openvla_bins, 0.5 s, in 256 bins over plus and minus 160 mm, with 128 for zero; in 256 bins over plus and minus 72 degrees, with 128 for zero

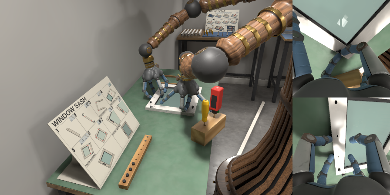R 73 -26 1394, 27 89 37, 39 25 -89, 80, tips 0 -51 178, 48 0 178, 0 49 179, -50 -1 179. L 217 65 1201, 6 89 46, 46 -44 77, 4, tips 0 12 164, 144 0 159, 0 -12 163, -145 0 159. Base. Camera 653, -6 -89 -46

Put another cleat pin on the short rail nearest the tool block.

128 128 128 128 128 128 104 128 128 128 128 128 128 128 128 128 128 128 128 123 128 131 128 128 129 0 128 128 128 118 128 134 128 129 128 138 128 134 128 128 128
